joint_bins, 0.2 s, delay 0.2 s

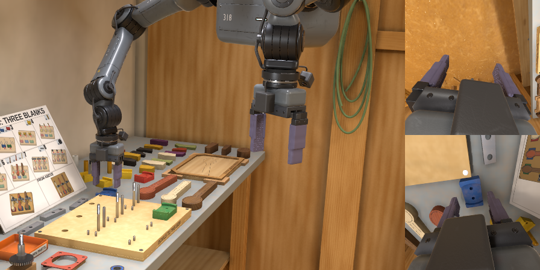R joints 29 70 -81 100 -42 -25 69, 271 -409 912, 1 0 -100, 62 -79 0, 60. L joints -35 111 16 133 -63 -1 142, 317 378 1194, 0 0 -100, 0 -100 0, 94. Torso joints 757. Base. Camera 1069 1159 1456, -58 -78 -22, -81 59 4

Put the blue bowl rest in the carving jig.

126 123 127 120 132 130 124 163 128 128 128 128 128 128 128 255 128 128 128 128
